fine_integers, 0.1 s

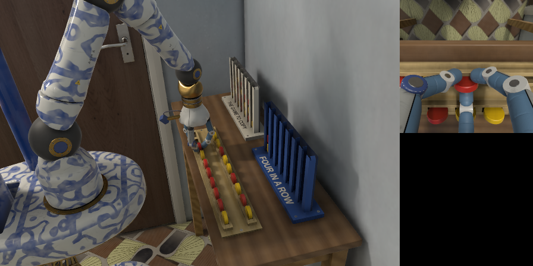R 405 172 791, 1 0 -100, 50 87 1, 15, tips 0 -15 146, 13 7 146, -15 8 146. Base. Camera 287 -728 1425, 12 83 -54, 98 -20 -9
40531,17214,79131,8059,30297,73,1486,0,-1474,14619,1277,727,14637,-1465,833,14627,0,0,0

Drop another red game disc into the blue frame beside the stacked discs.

40553,17236,79141,8060,30298,73,889,0,-1274,14619,1177,627,14638,-1165,733,14627,15,1,1
